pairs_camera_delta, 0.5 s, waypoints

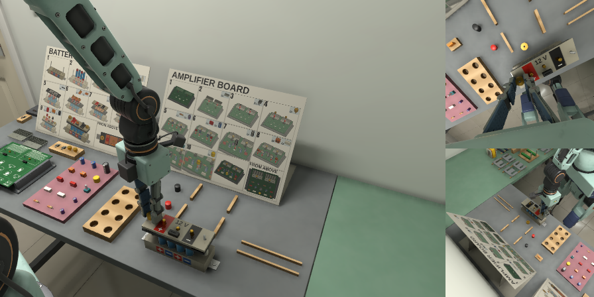R -162 142 761, -2 80 59, 78 39 -50, 21. Base. Camera 675, 2 -80 -59

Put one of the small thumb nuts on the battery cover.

position x=+1 y=+1 z=-2 rotation rx=-1.3 ry=+50.8 rz=+36.8 grip=-12
